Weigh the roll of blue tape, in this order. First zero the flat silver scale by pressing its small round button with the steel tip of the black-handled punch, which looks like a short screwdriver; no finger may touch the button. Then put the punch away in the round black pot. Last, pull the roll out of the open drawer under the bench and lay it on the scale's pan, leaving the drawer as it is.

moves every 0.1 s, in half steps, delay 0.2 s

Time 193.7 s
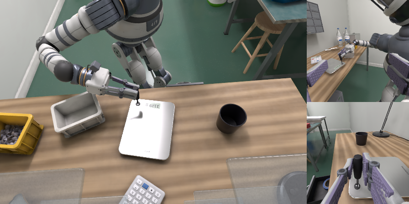C557 R476620341594528482481501402020e379622401 L549584416409507460460504592120e589572504

R592450454513504508500
R599462450514504510500
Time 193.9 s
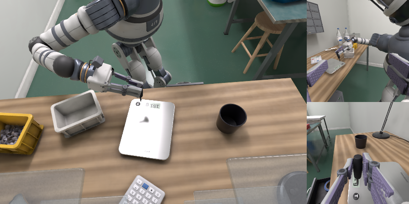C557 R482614337593531483481504402020e379615389 L549583416409507460460504592120e589572504

R604472452512506510500
R607478455510508511500
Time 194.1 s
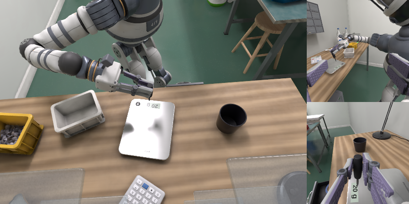C557 R492610333592536484480509402020e383607376 L549584416409507460460504592120e589572504

R609482459506510511500
R608484463504514511500
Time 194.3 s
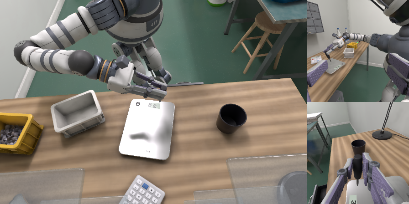C557 R500609329591539484478511403020e386603370 L549584416409507460460504592120e589572504

R610486469503516514500
R614490474499520515500
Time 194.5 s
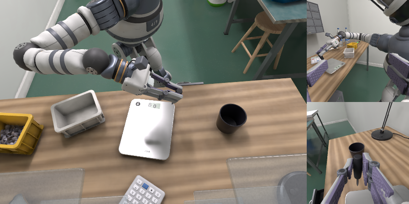C557 R513607325588544482474512404020e399595355 L549584416409507460460504592120e589572505

R615492478495522517500
R615494482493524515500
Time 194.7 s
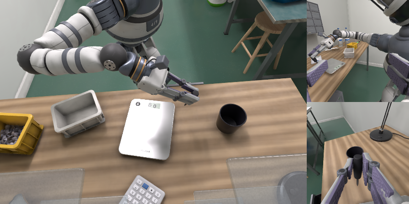C557 R525606322584549478468511406020e411590347 L549584416409507460460504592120e588572504

R612496485493526515500e638458465
R606500487495526515500e637468479
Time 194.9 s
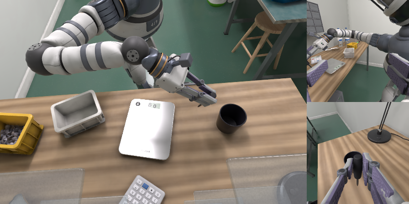C557 R536605321579554471461508408020e424585342 L549584416409507460460504592120e588572504

R588506492497522514500e618472492
R568508493495516510500e594478500
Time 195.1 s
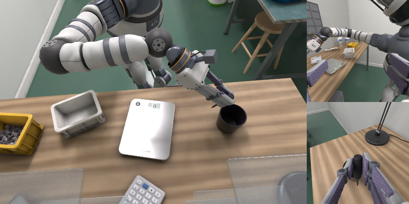C557 R544606320575556465455505411020e431582340 L549584416409507460460504592120e589572504

R536508493496510506500
R513504495
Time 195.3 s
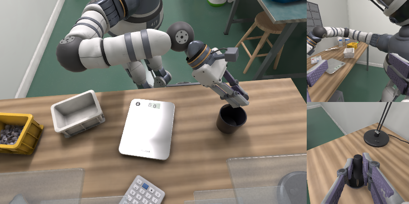C557 R554606319569560459448501415020e447579340 L549583416409507460460504592120e588572504

hold
hold
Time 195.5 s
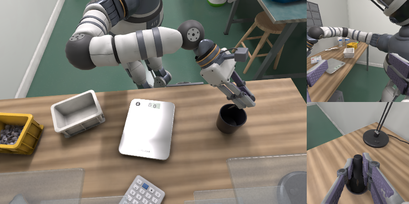C557 R556607319568560457446500416020e450578340 L549584416409507460460504592120e589572504

hold
hold
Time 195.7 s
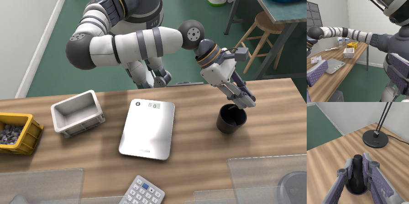C557 R556607319568560457446500416020e450578340 L549584416409507460460504592120e589572504

hold
R497500499
R499500496
R499500498
hold
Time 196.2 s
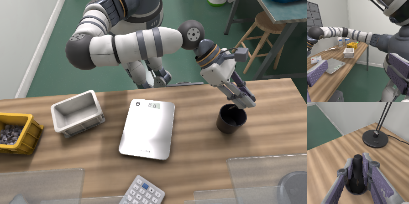C557 R556607319568560457446500416020e450578340 L549584416409507460460504592120e589572504

hold
R500526500
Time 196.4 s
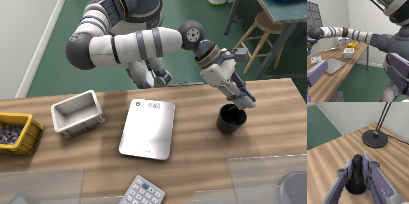C557 R556607318568560457446500416020e450578340 L549584416409507460460504592120e589572504

R500550500
R501566502
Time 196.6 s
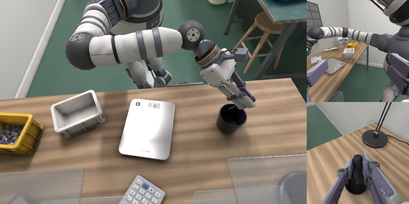C557 R556608318568560457446500416020e450579340 L549583416409507460460504592120e589572504

R499562503502498499500
R498556501
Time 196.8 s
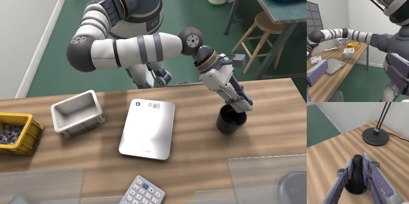C557 R556615318568560457446500416020e450582339 L549584416409507460460504592120e589572504

R500548500
R501542502501500502500
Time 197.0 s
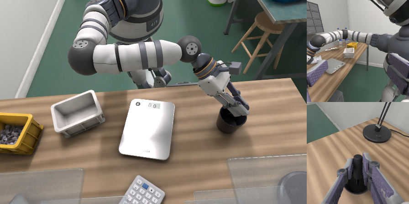C557 R556620319568560458447501415020e449584339 L549584416409507460460504592120e589572504

R501532502
R498526501
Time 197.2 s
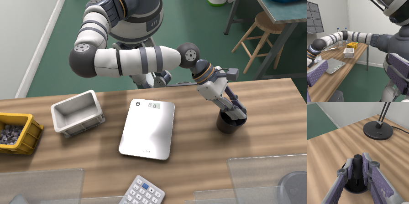C557 R556624319568560458447501415020e449586338 L549584416409507460460504592120e589572504

R500518500
R500510500
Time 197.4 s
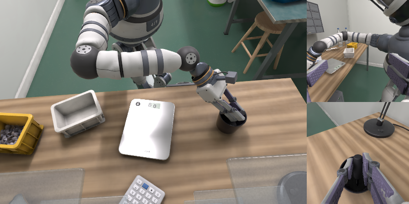C557 R556627319568560458447500415020e450587338 L549584416409507460460504592120e589572504

hold
hold
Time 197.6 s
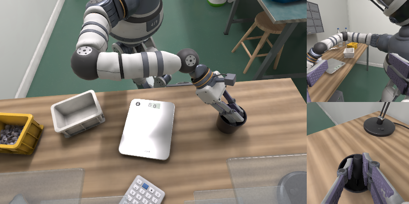C557 R556628319568560458447500415020e450587338 L549584416409507460460504592120e589572504

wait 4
R501500502
hold
hold
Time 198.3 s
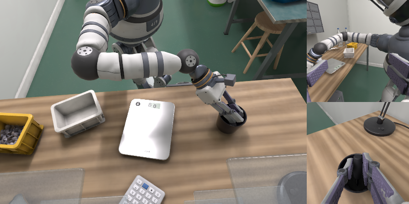C557 R556629319568561458447500415020e450587338 L549584416409507460460504592120e589572504

hold
R500500500500500500510
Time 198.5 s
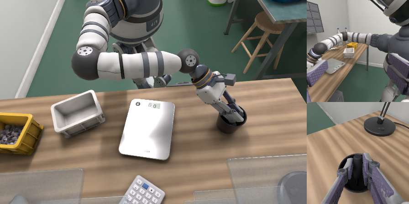C557 R556629319568561458447500415020e450587338 L549584416409507460460504592120e589572504

hold
hold
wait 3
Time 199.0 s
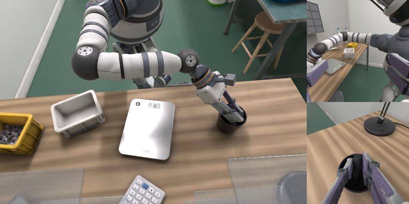C557 R556629319568560458447500415023e450587338 L549584416409507460460504592120e589572504

hold
hold
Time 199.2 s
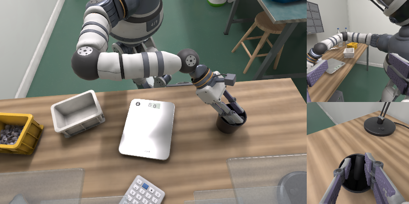C557 R556629319568560458447500415030e450587338 L549584416409507460460504592120e589572504

R493468509
R487436524
R487420552
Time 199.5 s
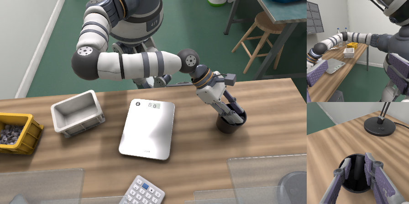C557 R556628319567561458447500415030e449587338 L549584416409507460460504592120e589572504

R492432579
R500464600501504504500
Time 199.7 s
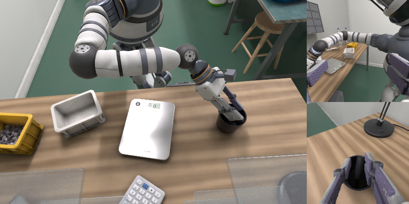C557 R554621322568560458447500415030e448583339 L549583416409507460460504592120e589572504

R502498612505508507500e551484507
R503528616505512509500
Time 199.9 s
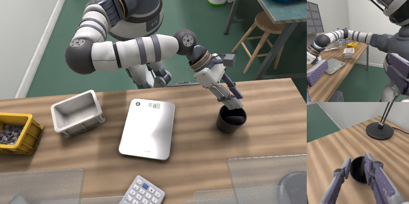C557 R554616328568560458447500415030e448581339 L549584416409507460460504592120e589572504

R503544614505514509500
R502552612505514509500
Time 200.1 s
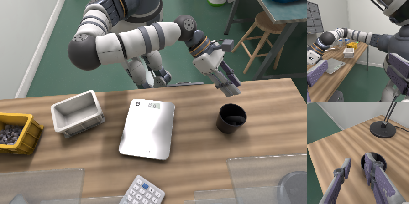C557 R554616341565563456444500417030e456579340 L549584416409507460460504592120e589572504

R501562608508514510500
R500570602508512510500
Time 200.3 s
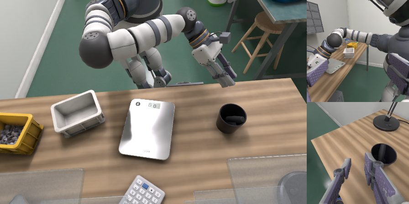C557 R554619349562564455441500419030e460578341 L549584416409507460460504592120e589572504

R500578596507512508500
R499586587506508506500
